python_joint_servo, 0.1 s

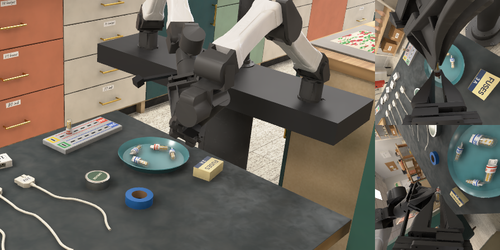R joints 53 43 96 -20 97 -65, 477 148 123, 63 62 -46, -56 -5 -82, 15. L joints 1 56 59 69 49 36, 496 165 116, -6 -65 -76, -61 62 -49, 15. Camera 1528 945 697, -74 -53 -41, -61 79 8
right.servo_j([0.920, 0.747, 1.668, -0.357, 1.694, -1.132])
right.gripper.move(0.015)
left.servo_j([0.010, 0.976, 1.030, 1.207, 0.861, 0.622])
left.gripper.move(0.015)

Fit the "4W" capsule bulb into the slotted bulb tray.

right.gripper.move(0.011)
left.gripper.move(0.032)
